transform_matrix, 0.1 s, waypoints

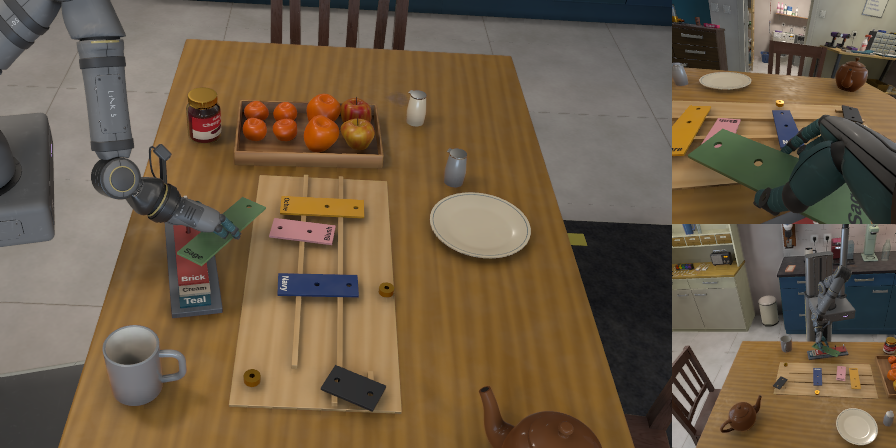R 450 -121 96, 43 42 -80, 70 -71 1, 31, tips 13 9 105, 12 68 105, 5 37 53. Base. Camera 308 -1205 1027, 23 73 -64, 96 -26 5
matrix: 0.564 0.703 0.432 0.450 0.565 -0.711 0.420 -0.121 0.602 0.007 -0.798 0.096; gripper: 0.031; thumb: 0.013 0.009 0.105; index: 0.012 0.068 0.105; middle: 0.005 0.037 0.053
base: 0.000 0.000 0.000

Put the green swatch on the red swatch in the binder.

matrix: 0.234 0.957 0.174 0.414 0.762 -0.291 0.578 -0.080 0.603 -0.003 -0.797 0.096; gripper: 0.015; thumb: 0.014 0.033 0.100; index: 0.015 0.045 0.100
